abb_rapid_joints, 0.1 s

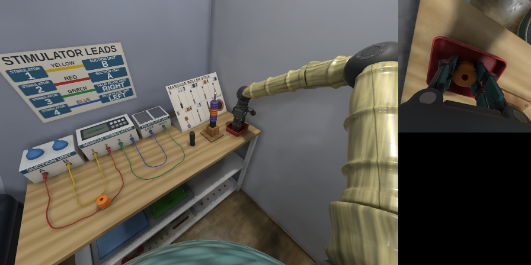R joints 122 36 30 85 -56 -57 -15, 844 -376 28, 0 0 -100, -63 78 0, 40. Torso joints 537. Head -9 40. Camera 134 -13 615, 76 -11 -65, -15 -99 0
MoveAbsJ [121.5,36.5,29.8,84.5,-55.8,-57.2,-14.9], vmax, fine, tool0;
g_MoveTo 39.6;
Set_torso [537.0];
Set_head [-8.6,40.2];

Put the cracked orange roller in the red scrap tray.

MoveAbsJ [121.4,36.7,30.1,84.7,-56.2,-57.3,-14.6], vmax, fine, tool0;
g_MoveTo 55.8;
Set_head [-8.6,40.1];
